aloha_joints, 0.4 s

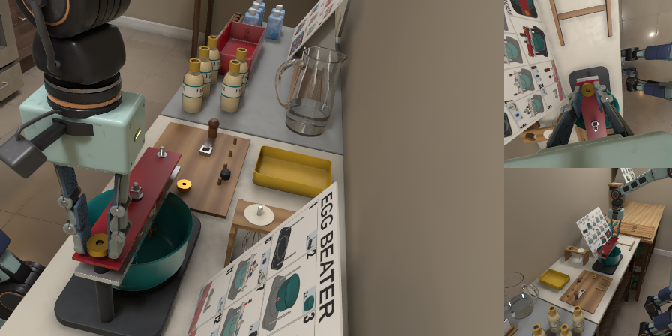R joints 26 23 13 99 -6 59 -105, 499 -131 1003, 0 0 -100, -100 -7 0, 27. Torso joints 342. Base. Camera 672 -449 1380, -3 81 -59, 98 15 15
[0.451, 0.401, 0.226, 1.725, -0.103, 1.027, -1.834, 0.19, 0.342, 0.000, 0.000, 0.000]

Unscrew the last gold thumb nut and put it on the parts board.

[0.593, 0.415, 0.404, 1.730, -0.185, 1.033, -2.675, 0.01, 0.342, 0.000, 0.000, 0.000]
